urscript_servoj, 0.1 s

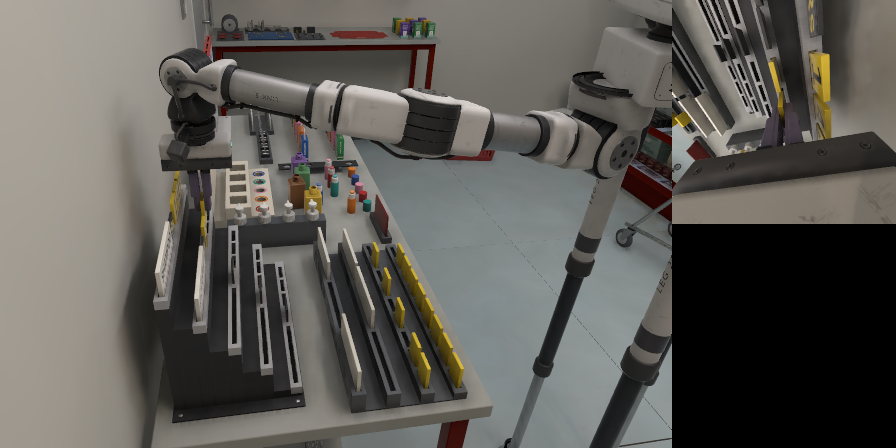R joints -29 102 94 42 79 96 64, 922 96 219, 0 0 -100, 97 23 0, 5. Torso joints 665. Base. Camera 661 870 656, 3 -86 -52, -100 -5 3
servoj([-0.5087, 1.7786, 1.6437, 0.7255, 1.3760, 1.6728, 1.1202])
rq_move(244)
set_torso([0.665])
set_base([0.000, 0.000, 0.0000])

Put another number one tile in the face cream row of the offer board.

servoj([-0.5108, 1.7756, 1.6445, 0.7303, 1.3772, 1.6691, 1.1224])
rq_move(255)
set_base([0.000, 0.000, 0.0002])
